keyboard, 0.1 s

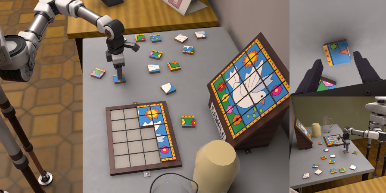R -123 909 1005, 1 100 0, 24 0 -97, 59. Base. Camera 960, 0 73 68, 100 1 0

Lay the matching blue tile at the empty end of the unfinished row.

> d1 f8
